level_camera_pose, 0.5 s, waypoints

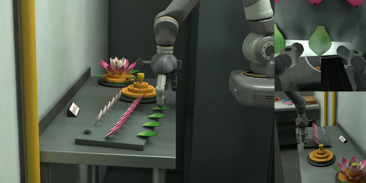R 106 457 1686, -2 100 1, 20 0 98, 61, tips 0 -43 176, 30 125 157, 0 41 178, -30 125 157. Base. Camera 527, 1 25 97, 100 -2 0
R527614672498600501520500598061t500500500i500500500m500500500r500500500 B500500500

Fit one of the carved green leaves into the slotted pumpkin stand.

R527621672498600501520500598051t500505500m500495500
